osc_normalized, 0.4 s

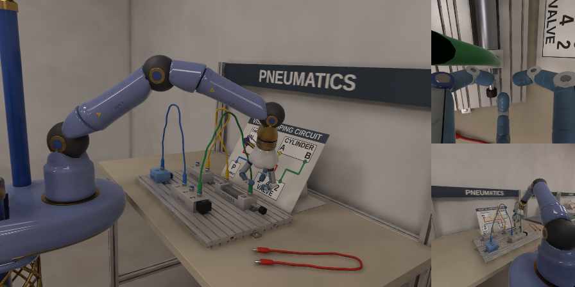R 574 -264 107, 17 28 -95, 86 -51 0, 29, tips 0 -22 133, 20 11 133, -19 11 132. Base. Camera -83 -972 461, 55 81 -23, 83 -55 6

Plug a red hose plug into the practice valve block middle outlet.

[-0.020, -0.375, 0.092, -0.016, 0.153, -0.382, 0.60, 0.000, 0.000, 0.000, 0.000, 0.000, 0.000, 0.000, 0.000, 0.000, 0.000, 0.000, 0.000]
